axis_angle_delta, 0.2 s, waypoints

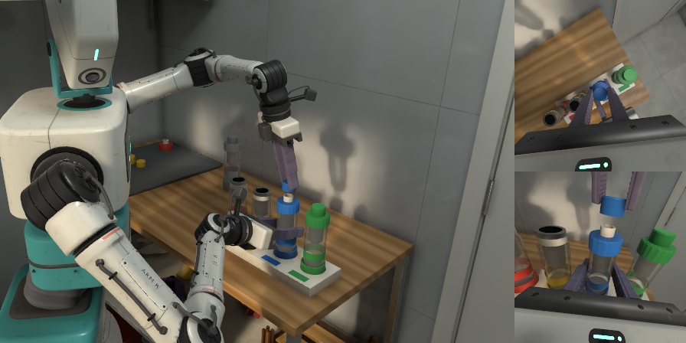R 523 57 947, 82 48 -30, 51 -86 1, 51. L 511 50 1081, 24 4 -97, 18 -98 1, 33. Camera 187 -981 1547, 21 90 -38, 98 -22 4

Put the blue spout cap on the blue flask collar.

right position: 0.0 0.0 0.0; rotation: -0.96 -0.27 -0.01 0.1; gripper: 3.8
left position: 0.0 0.0 -0.9; rotation: 0.00 0.00 -1.00 3.3; gripper: 2.1
